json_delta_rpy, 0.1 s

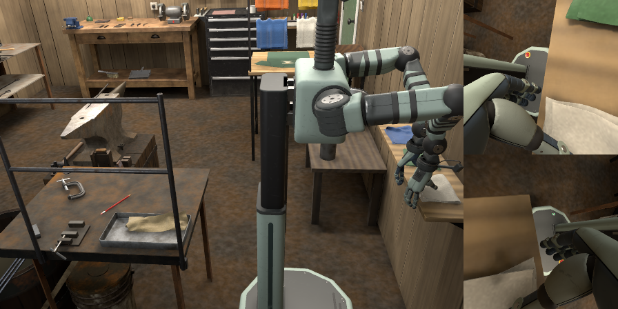R 411 -80 917, 40 31 -86, -76 -41 -50, 81, tips 13 -11 103, 18 89 104, 3 90 105, -11 90 102. L 411 38 918, 41 -30 -86, 75 -42 50, 81, tips 13 11 103, 18 -89 104, 3 -89 106, -11 -90 102. Base. Camera -73 -1282 1724, -12 87 -47, 99 12 -4

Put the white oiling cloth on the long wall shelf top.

{"right": {"position": {"x": -0.6, "y": -0.2, "z": 5.0}}, "left": {"position": {"x": -0.6, "y": -0.3, "z": 5.6}}}
